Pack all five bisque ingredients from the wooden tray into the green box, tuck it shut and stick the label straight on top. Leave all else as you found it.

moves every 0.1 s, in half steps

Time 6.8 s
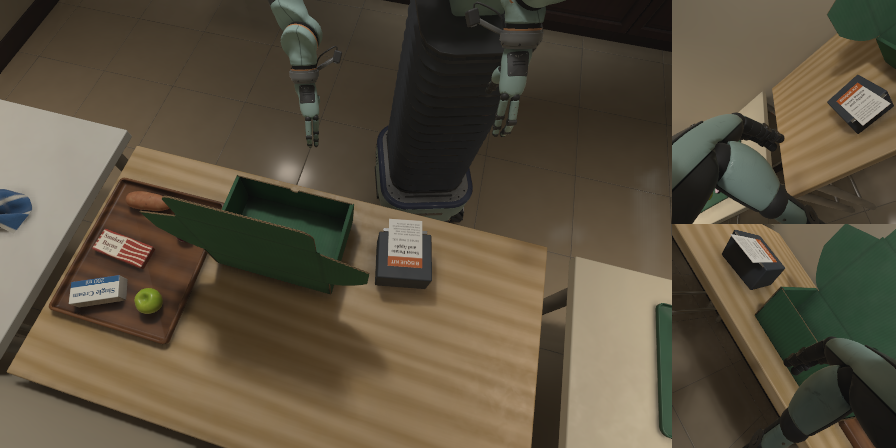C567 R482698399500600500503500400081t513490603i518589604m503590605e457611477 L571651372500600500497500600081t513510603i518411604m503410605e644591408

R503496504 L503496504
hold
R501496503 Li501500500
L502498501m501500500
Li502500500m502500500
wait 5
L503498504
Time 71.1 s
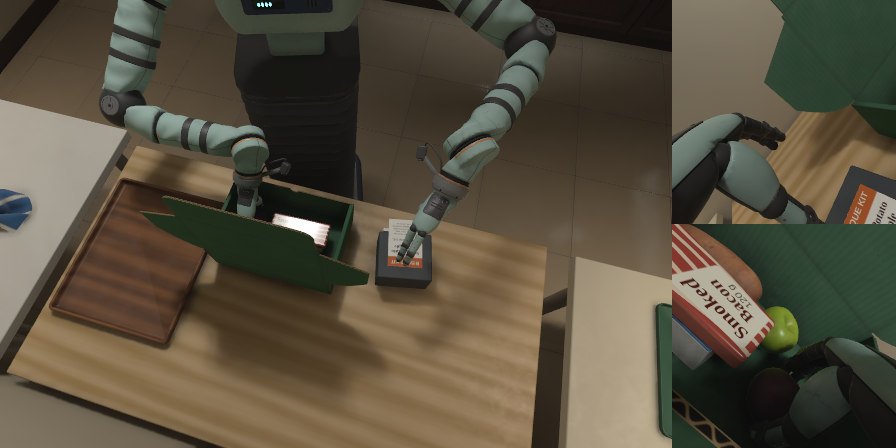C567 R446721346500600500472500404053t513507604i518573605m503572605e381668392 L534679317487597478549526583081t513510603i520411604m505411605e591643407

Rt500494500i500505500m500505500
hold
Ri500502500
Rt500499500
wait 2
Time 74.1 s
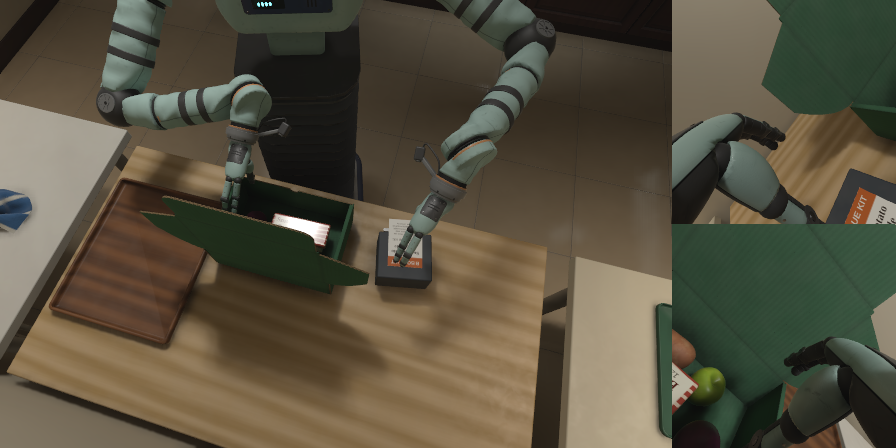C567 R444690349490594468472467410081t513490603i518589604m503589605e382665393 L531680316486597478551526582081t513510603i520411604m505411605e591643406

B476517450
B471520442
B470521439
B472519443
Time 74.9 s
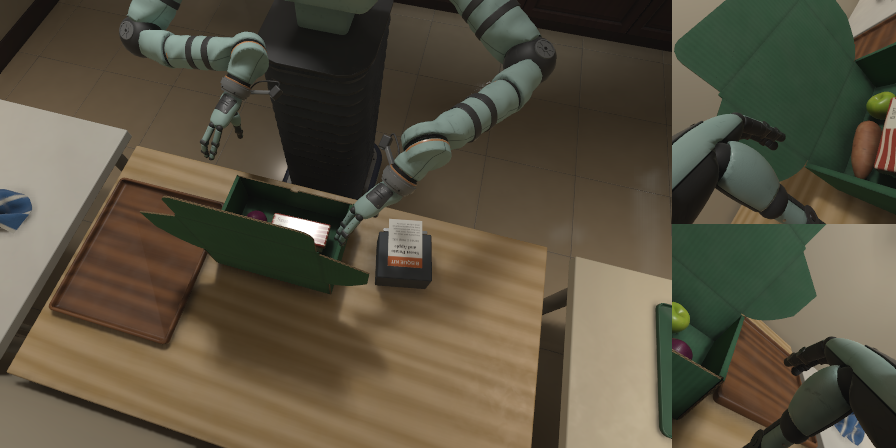C567 R432689380481594471448466422081t513490603i518589604m503589605e383664438 L507679325480596482571526565081t513510603i520411604m505411605e588643393

hold
hold
hold
hold
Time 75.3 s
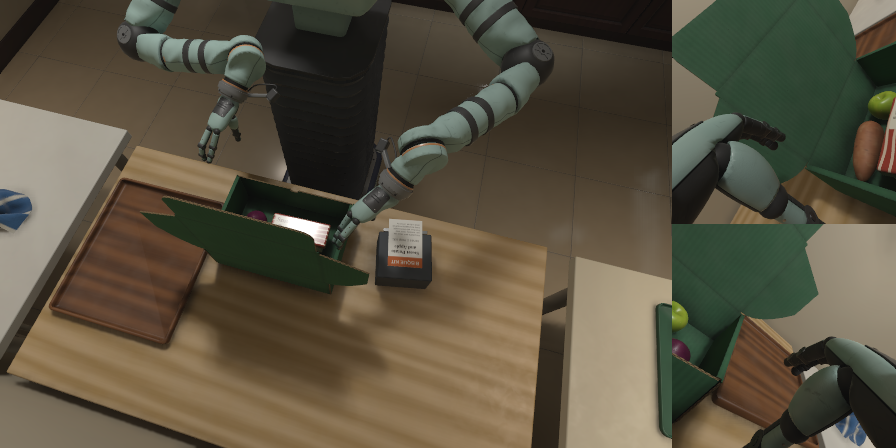C567 R431689379482594472448466421081t513490603i518589604m503589605e383665438 L506679323481597483571526565081t513510603i520411604m505411605e588643393

R506474487497498501500
R508454464497496501500
R509440449496494503500e507456457
R510426441495492502500
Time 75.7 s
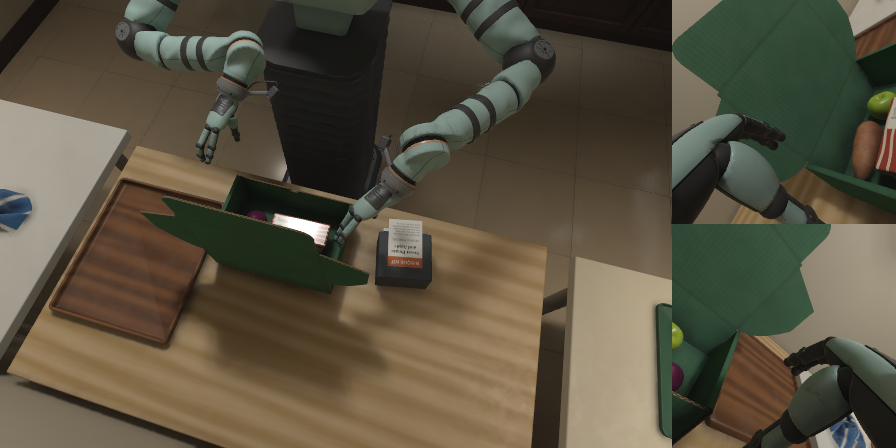C567 R433681372481593470451464421081t513490603i518589604m503589605e384660432 L507679324481597483571526565081t513510603i520411604m505411605e588643393

R509418438495490502500
R510416441492490503500e507438457
R509412443492492503500e506434459
R507412443495492502500e508434464 L498496504
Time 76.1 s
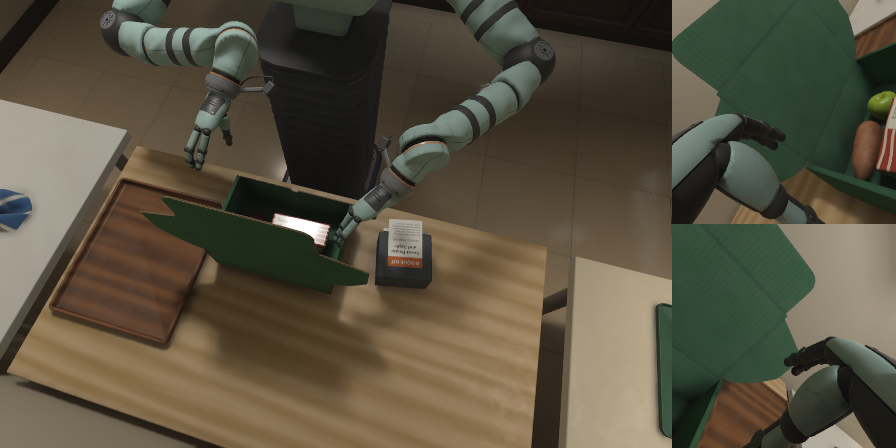C567 R436663357482592464457460419081t513490603i518589604m503589605e386646422 L507679324481597483571526565081t513510603i520411604m505411605e588643393

R505412443493490501500e509436471
R502412444492490503500e509438476
R501414441492490503500e513440477
R503418437493490501500
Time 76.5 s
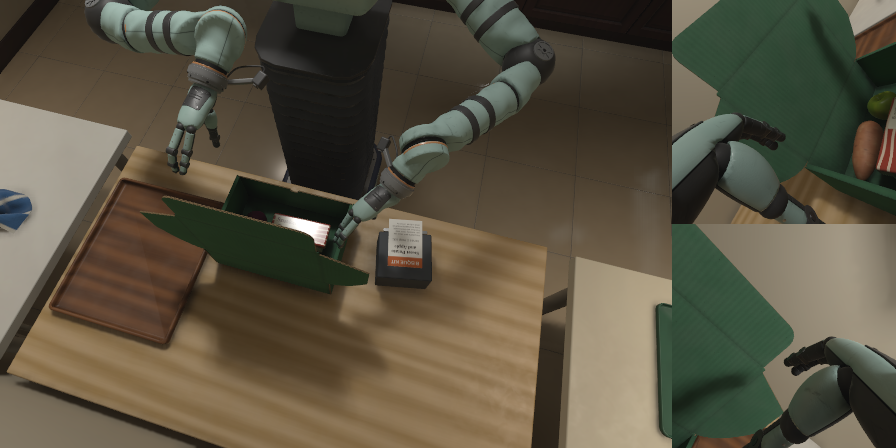C567 R437644343483590459464456418081t513490603i518589604m503589605e389632416 L507679324481597483571526565081t513510603i520411604m505411605e588643393

R510434427492492503500
R520454416492492503500
R527480411492490503500
R529506410492490503500
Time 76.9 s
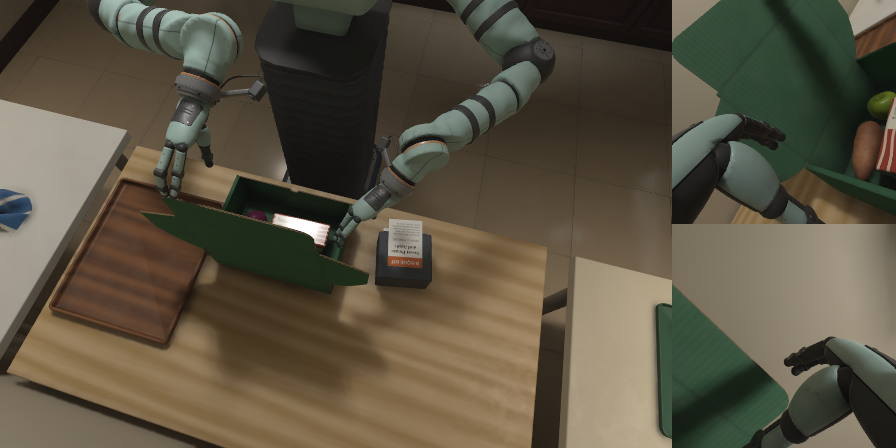C567 R440633327483588455469452418081t513490603i518589604m503589605e398624410 L507679324481597483571526565081t513510603i520411604m505411605e588643393

R524532421493492501500e554496479
R516550437493492501500
R508552460495492502500
R500544480495494502500
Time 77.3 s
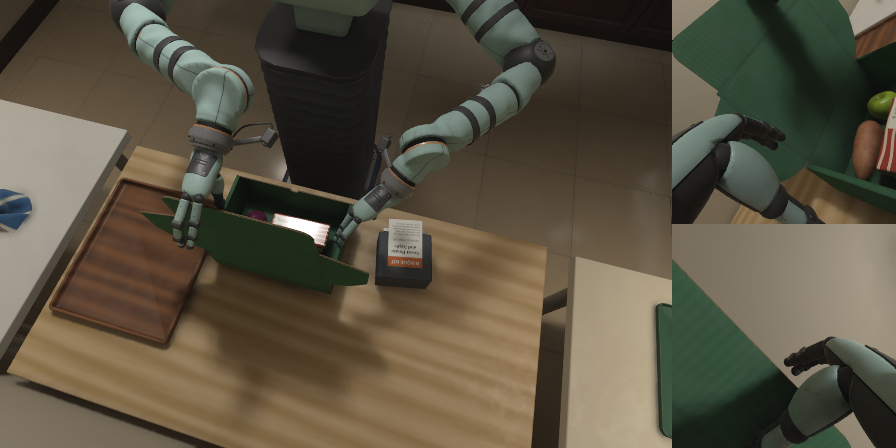C567 R446641310485586451475448418081t513490603i518589604m503589605e408624407 L507679324481597483571526565081t513510603i520411604m505411605e588643393

R498524495
hold
hold
hold
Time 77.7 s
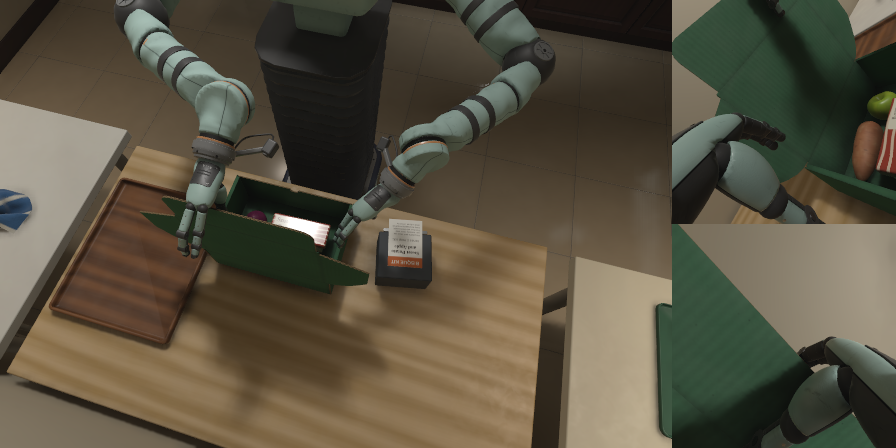C567 R446646308485585449477447419081t513490603i518589604m503589605e409626407 L506679324481597483571526565081t513510603i520411604m505411605e588643393

R498510504
R496518505
R497514507493500501500
R498504510485500504500
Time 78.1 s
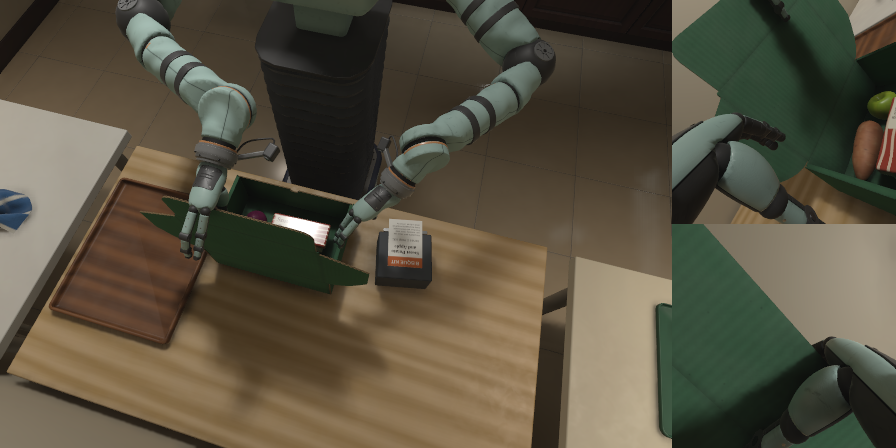C567 R446649308485584448477446419081t513490603i518589604m503589605e408629407 L507679324481597483571526565081t513510603i520411604m505411605e588643393

R500498513477500507500
R502496514470500508500e490522506
R501496516467500509500e490522506
R503498517466500511500e491524509
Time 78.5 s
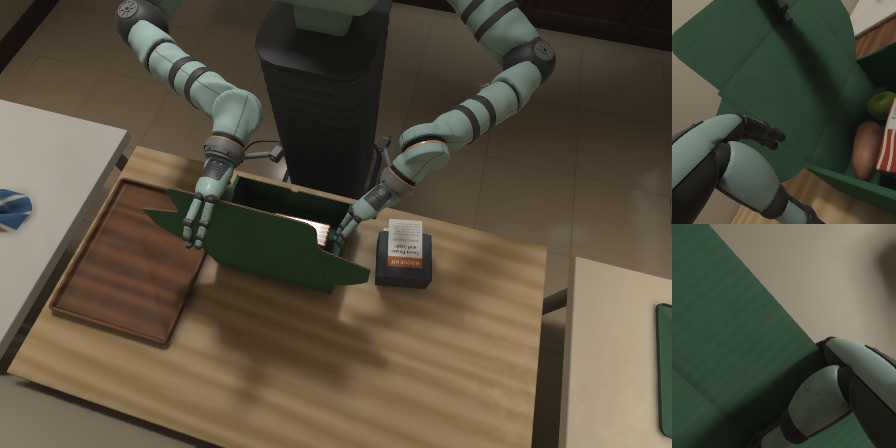C567 R446648311480570431481428433081t513489603i518589604m503589605e405633409 L507679324481597483571526565081t513510603i520411604m505411605e588643393

R502504519466500511500
R503504521466500511500
R506518529470500508500
R507532532474500508500
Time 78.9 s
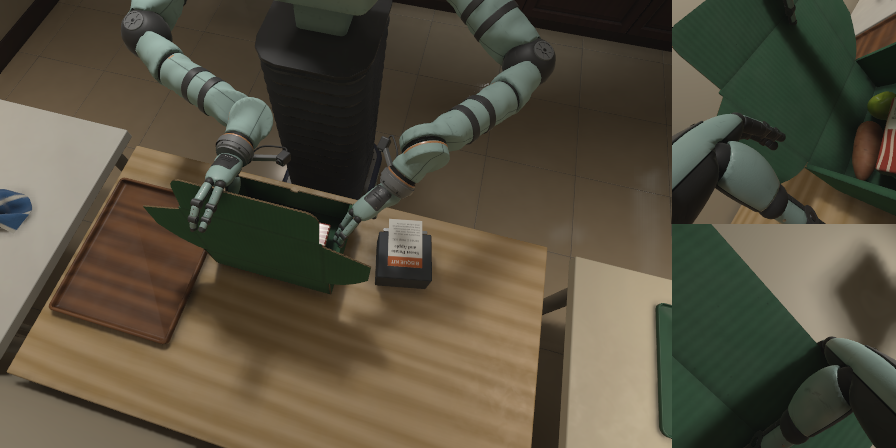C567 R448648315477550416486413452081t513489603i518591604m503589605e404640411 L507679324481597483571526565081t513510603i520411604m505411605e588643393

R503548526477500507500i500498501
R499564515479500508500e513542510
R497562505479502508500i500497501
R498554504480500506500
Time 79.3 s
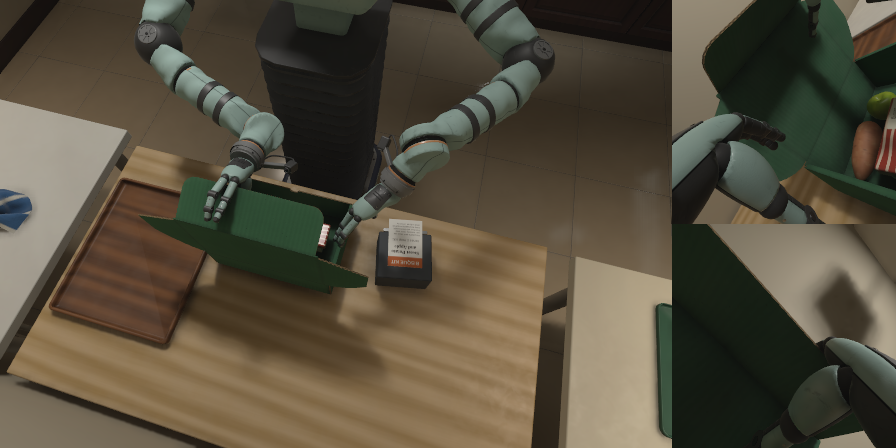C567 R449658320474535410490406466081t513489603i518589604m503589605e406649414 L507679324481597483571526565081t513510603i520411604m505411605e588644393

R497540501474500508500
R496528498469500510500
R496520498473500510500
R495514496480500506500
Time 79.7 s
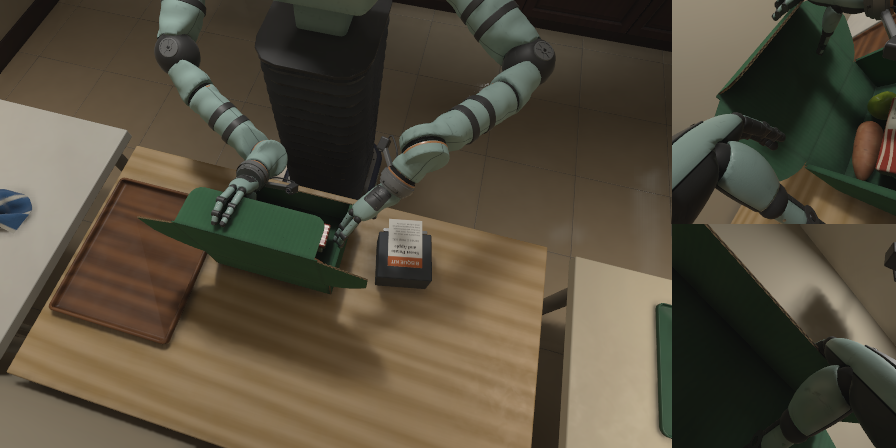C567 R449665319473516405496401485081t513489603i518588604m503589605e413656415 L507679324481597483571526565081t513510603i520411604m505411605e588643393

R495510496
hold
R496500503499502502500i500501500
R496498503
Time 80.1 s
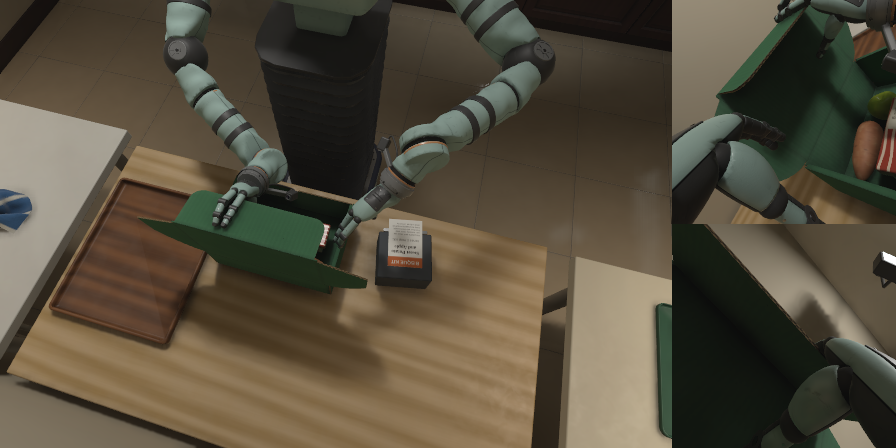C567 R449666318473511404497401489081t513489603i518588604m503589605e416657415 L507679324481597483571526565081t513510603i520411604m505411605e588643393

hold
R496496503500500500500 L502496501500498500500t500498501i500505501m500503500
R497490507511500496500 L507496494500492504500t500492501i500511501m500508500
R496484514521500492500 L515496487499484511500t500488501i500507501m500512500
